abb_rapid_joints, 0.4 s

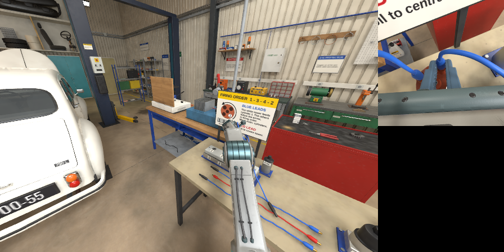R joints 7 53 -11 52 -35 51 71, 788 -275 158, 31 -65 -70, -91 -42 -1, 14. Torso joints 432. Base. Camera 15 147 656, 90 -3 -43, -4 -100 0
MoveAbsJ [6.6,52.6,-10.8,52.4,-35.2,51.1,71.2], vmax, fine, tool0;
g_MoveTo 14.1;
Set_torso [431.9];
Set_base [0.0,0.0,0.0];

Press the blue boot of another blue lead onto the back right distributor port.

MoveAbsJ [6.4,53.9,-11.2,53.4,-35.3,49.5,72.4], vmax, fine, tool0;
g_MoveTo 0.3;
